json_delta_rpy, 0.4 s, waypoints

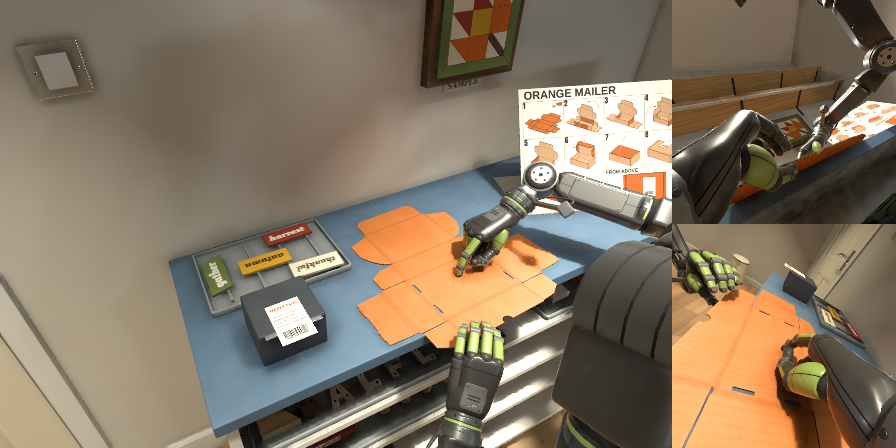R 460 -36 -3, -13 25 -96, 14 96 23, 0, tips 33 78 94, 29 104 123, 6 40 64, -10 37 59, -22 37 55. L 300 84 6, 74 -67 -7, 5 16 -99, 18, tips 15 -31 125, 21 -63 125, 4 -64 125, -12 -64 122, -28 -66 109. Base. Camera -55 514 620, 75 -33 -58, -42 -90 -4

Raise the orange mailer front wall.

{"right": {"position": {"x": 25.3, "y": -20.8, "z": 19.8}, "rotation": {"roll": -0.1, "pitch": 2.5, "yaw": 0.8}, "thumb": {"thumb_x": -0.1, "thumb_y": -0.4, "thumb_z": 0.4}, "index": {"index_x": -0.1, "index_y": 3.5, "index_z": -0.3}, "middle": {"middle_x": -0.1, "middle_y": -0.2, "middle_z": -0.5}, "ring": {"ring_x": -0.1, "ring_y": -0.1, "ring_z": -0.4}, "little": {"little_x": 0.1, "little_y": 0.0, "little_z": -0.1}}, "left": {"position": {"x": 29.1, "y": -23.8, "z": -0.6}, "rotation": {"roll": 0.1, "pitch": 0.1, "yaw": 0.0}, "grip": 0.04, "thumb": {"thumb_x": 0.1, "thumb_y": -7.4, "thumb_z": 0.0}, "index": {"index_x": 0.0, "index_y": 8.5, "index_z": 0.1}, "middle": {"middle_x": 0.0, "middle_y": 7.6, "middle_z": 0.1}, "ring": {"ring_x": 0.0, "ring_y": 7.6, "ring_z": 0.0}, "little": {"little_x": -0.1, "little_y": 7.7, "little_z": 0.0}}, "base": {"forward": 0.0, "left": -0.1, "turn_left": 0.0}}
